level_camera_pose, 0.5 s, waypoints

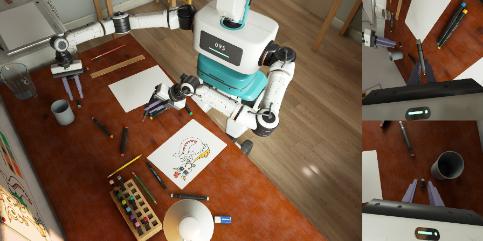R -481 1070 924, 10 94 -33, -96 0 -29, 36. L -121 996 794, -65 74 17, 74 67 -3, 14. Base. Camera 1133, 1 81 59, 100 -2 0
R380768481510594467404500471036 L470749449435574517574567497014 B500500500

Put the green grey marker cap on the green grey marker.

R380779478 L470749449435574517574567497000
